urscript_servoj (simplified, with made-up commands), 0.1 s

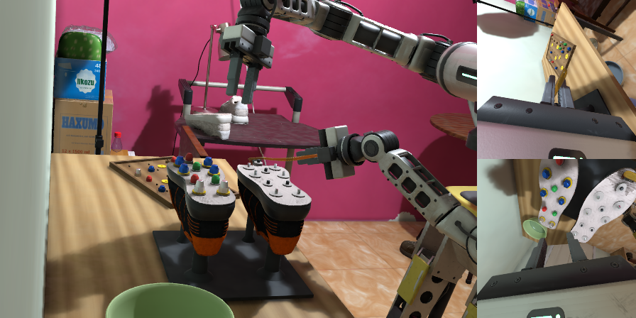R joints 104 16 -96 55 -65 72 -86, 604 -31 1136, 18 43 -88, -79 -47 -39, 40. L joints 20 6 -50 112 -155 52 -92, 402 -146 977, 45 -80 -39, -20 34 -92, 8. Torso joints 460. Base. Camera 920 1096 1350, -27 -92 -28, -96 24 12
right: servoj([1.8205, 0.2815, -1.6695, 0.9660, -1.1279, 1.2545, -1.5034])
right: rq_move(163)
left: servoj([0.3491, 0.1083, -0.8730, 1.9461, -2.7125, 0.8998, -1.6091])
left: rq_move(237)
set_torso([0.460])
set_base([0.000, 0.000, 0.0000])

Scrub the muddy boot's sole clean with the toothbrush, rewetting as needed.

right: servoj([1.8218, 0.2815, -1.6693, 0.9659, -1.1276, 1.2555, -1.5030])
left: servoj([0.4253, 0.0962, -0.8388, 1.8414, -2.6193, 0.8750, -1.6531])
left: rq_move(255)
